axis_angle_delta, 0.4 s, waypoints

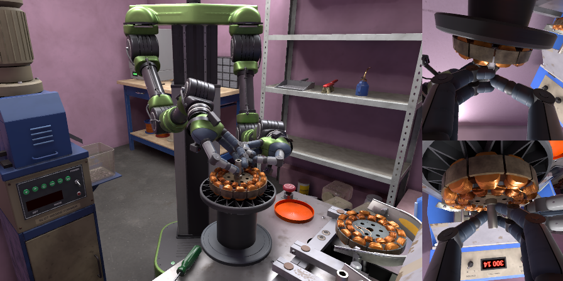R 796 113 202, 51 61 -61, -77 64 0, 8, tips 0 -14 146, 12 12 147, -12 9 147. L 763 152 203, 76 -65 1, 65 76 -7, 0, tips 0 6 129, 12 -5 131, -12 -4 130. Camera 1413 37 480, -94 3 -33, 3 100 0

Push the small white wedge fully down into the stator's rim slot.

right position: -0.1 0.1 0.0; rotation: 0.49 -0.33 0.81 0.2; gripper: 0.0; thumb: 0.0 0.9 -0.3; index: 0.0 -0.2 0.0; middle: 0.0 -0.2 -0.1
left position: 0.0 0.1 0.3; rotation: 0.57 0.57 -0.60 0.8; thumb: 0.0 -0.1 -0.1; index: 0.0 0.2 -0.1; middle: 0.0 0.2 -0.1
